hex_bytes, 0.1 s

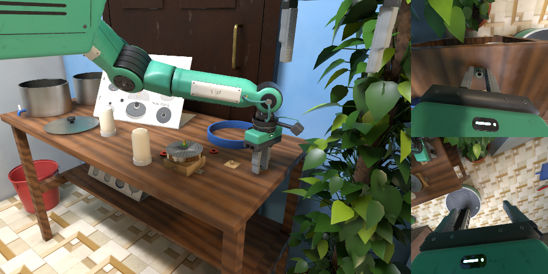R 166 49 394, 1 100 0, 70 -1 -71, 110. L 164 397 708, -1 100 0, -75 0 -66, 29. Camera 1167, 1 39 92, 100 -1 0

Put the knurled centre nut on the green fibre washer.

8008008008008008000007A983D720800800800D34
